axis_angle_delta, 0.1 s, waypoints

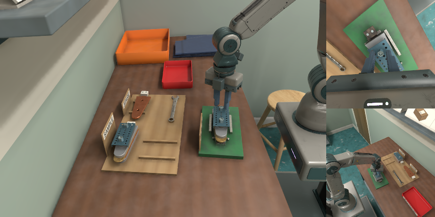R 421 61 95, 0 0 -100, -84 55 0, 25. Base. Camera 525 822 617, 11 -81 -58, -99 -8 -7

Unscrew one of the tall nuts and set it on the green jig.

position: 0.0 0.0 -1.3; rotation: -0.01 -0.12 0.99 0.6
base: 0.0 0.0 0.0
